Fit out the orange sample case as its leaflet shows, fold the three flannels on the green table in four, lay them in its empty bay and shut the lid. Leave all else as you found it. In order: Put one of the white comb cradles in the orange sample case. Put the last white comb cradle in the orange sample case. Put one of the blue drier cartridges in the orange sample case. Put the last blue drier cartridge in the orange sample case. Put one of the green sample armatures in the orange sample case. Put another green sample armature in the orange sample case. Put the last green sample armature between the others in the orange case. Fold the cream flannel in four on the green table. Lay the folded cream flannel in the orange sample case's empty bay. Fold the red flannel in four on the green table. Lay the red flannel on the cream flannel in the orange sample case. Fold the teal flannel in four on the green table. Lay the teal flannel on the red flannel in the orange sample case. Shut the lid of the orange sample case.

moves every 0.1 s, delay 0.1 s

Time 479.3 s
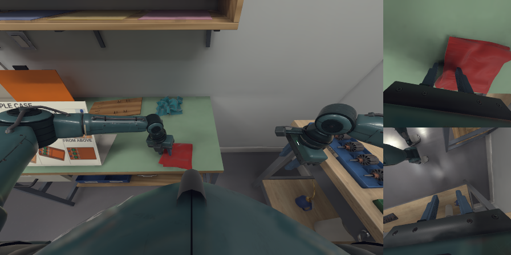C548 R587609306500600501508499600042e635542248 L468643332506600500599494486042e405557300 E500548

L500503500500500501496
L501502500
L502501500500500500493
L502501499500500499500
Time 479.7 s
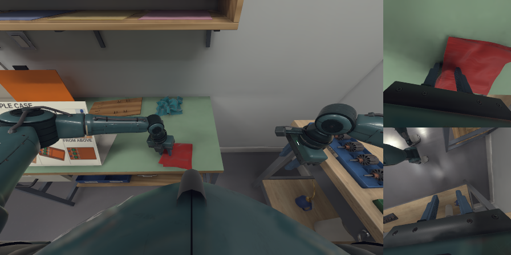C548 R587609306500600501508499600042e634542248 L468644333506600500599494486035e406557300 E500548

R500500500 L502501499500500499496
L502501499500500499500
L502501500500500499496
L503501500
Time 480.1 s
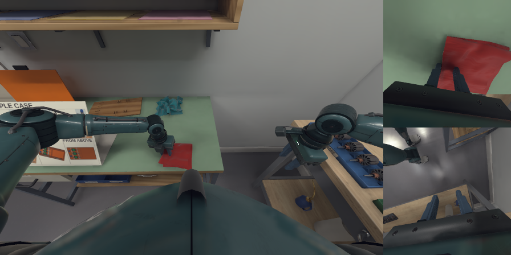C548 R587609306500600501508499600042e635542248 L469644332508600500599492486027e406558300 E500548

L502501500500500499497
L502501499
L502501499500500499496
L503501499
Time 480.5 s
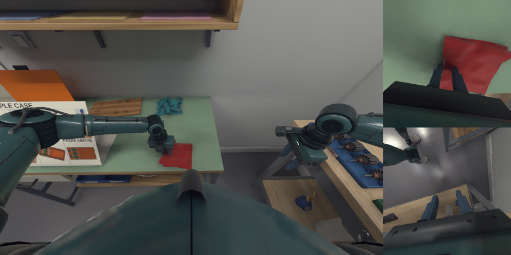C548 R587609306500600501508499600042e635542248 L470644332509600500599492486021e406558300 E500548

L504501499500500499496e502498502
hold
L503501499500500499495
L504501499
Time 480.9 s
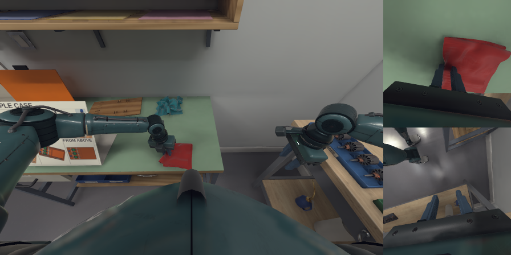C548 R587609306500600501508499600042e635542248 L471643332509600500599491487015e406557300 E500548

hold
hold
hold
L503501500500500499497
